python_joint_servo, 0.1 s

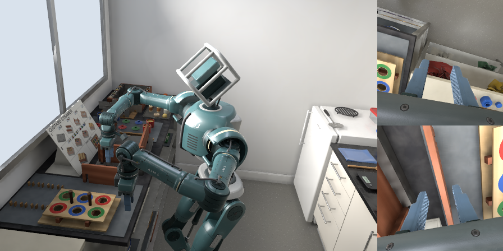R joints 89 46 -91 104 -91 88 -97, 455 -195 974, 0 0 -100, 43 90 0, 38. L joints 97 59 -80 101 97 -105 21, 448 302 1087, 0 0 -100, 37 93 0, 34. Torso joints 418. Base. Camera 598 1193 1838, -33 -84 -44, -94 34 6
right.servo_j([1.560, 0.806, -1.591, 1.819, -1.584, 1.544, -1.689])
right.gripper.move(0.038)
left.servo_j([1.690, 1.036, -1.402, 1.767, 1.689, -1.826, 0.372])
left.gripper.move(0.034)
torso.move(0.418)
base.move(0.000, 0.000, 0.000)

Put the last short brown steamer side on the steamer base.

right.servo_j([1.558, 0.807, -1.591, 1.821, -1.586, 1.542, -1.687])
